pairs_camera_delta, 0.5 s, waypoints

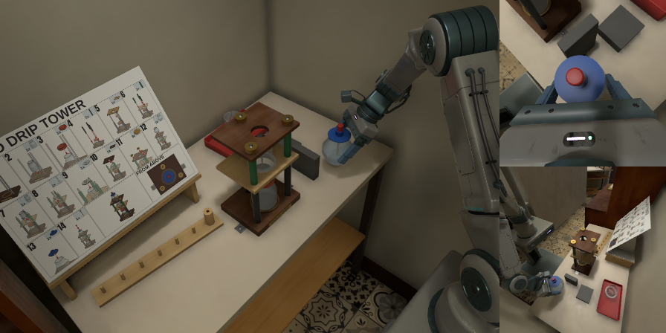R 247 -52 1118, -49 67 56, -13 -69 71, 85. Camera 844, -7 -71 -70

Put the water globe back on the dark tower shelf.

position x=-74 y=-93 z=-152 rotation rx=-0.7 ry=-4.1 rz=-4.5 grip=-6
